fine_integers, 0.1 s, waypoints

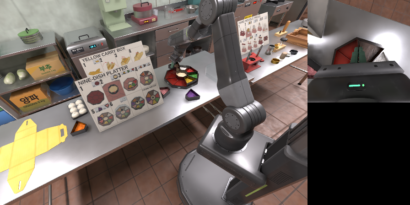R 607 -300 75, 34 0 -94, 0 -100 0, 2. Base. Camera 95 496 670, 47 -51 -72, -78 -63 -7
60663,-30042,7515,30915,38,5454,193,0,0,0

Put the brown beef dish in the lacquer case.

60694,-30043,6471,30913,38,5448,0,-34,-74,-1
